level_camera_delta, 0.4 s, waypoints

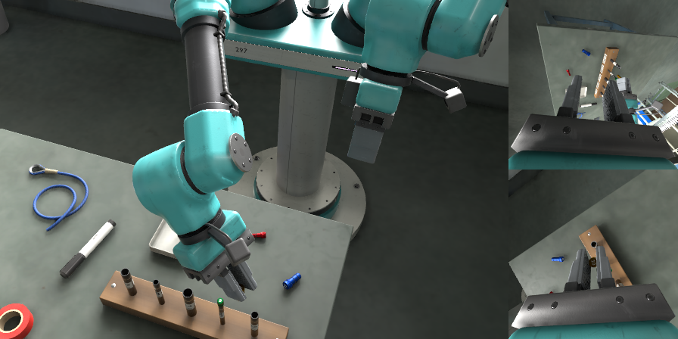R -21 638 334, 46 79 -41, -67 0 -74, 13. L 162 511 491, -16 91 -38, -32 -41 -85, 34. Camera 788, 0 75 66, 100 0 0

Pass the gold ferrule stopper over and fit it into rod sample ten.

R512501490500500500487
